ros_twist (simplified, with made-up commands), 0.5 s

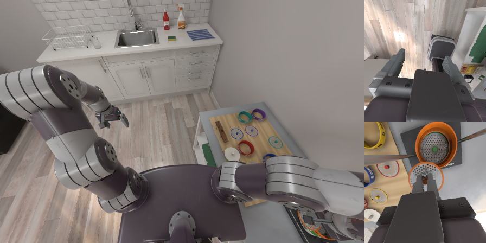R -80 -569 133, 1 -23 -97, -100 -6 0, 14. L 388 330 232, 0 0 -100, 0 -100 0, 94. Base. Camera 10 -5 802, 55 -3 -83, -6 -100 0

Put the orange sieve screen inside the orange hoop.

right_twist: {linear: {x: -0.053, y: -0.128, z: -0.011}, angular: {x: -0.09, y: -0.03, z: -0.09}}
right_gripper: {position: 0.000}
left_twist: {linear: {x: -0.001, y: -0.001, z: 0.001}, angular: {x: 0.00, y: 0.00, z: 0.00}}
left_gripper: {position: 0.094}
cmd_vel: {linear: {x: 0.000, y: 0.000}, angular: {z: 0.000}}
